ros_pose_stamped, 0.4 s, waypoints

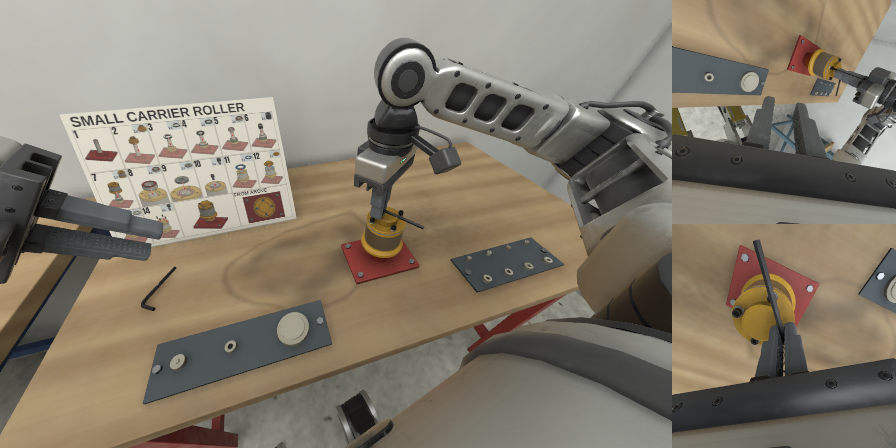R 353 -245 156, 0 0 -100, -45 89 0, 4. L 353 78 240, 1 -71 -71, 0 -71 71, 23. Base. Camera 113 -37 422, 64 -32 -70, -45 -89 0
right_pose: {position: {x: 0.3535, y: -0.2447, z: 0.1563}, orientation: {x: 0.231, y: -0.973, z: 0.000, w: 0.000}}
right_gripper: {position: 0.0043}
left_pose: {position: {x: 0.3526, y: 0.0782, z: 0.2396}, orientation: {x: 0.924, y: 0.003, z: 0.004, w: 0.382}}
left_gripper: {position: 0.0225}
base: {forward: 0.0000, left: 0.0000, turn_left: 0.000}

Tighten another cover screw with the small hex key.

right_pose: {position: {x: 0.3533, y: -0.2384, z: 0.1552}, orientation: {x: -0.151, y: -0.988, z: 0.001, w: 0.001}}
right_gripper: {position: 0.0000}
left_pose: {position: {x: 0.3529, y: 0.0771, z: 0.2395}, orientation: {x: 0.924, y: 0.005, z: 0.004, w: 0.381}}
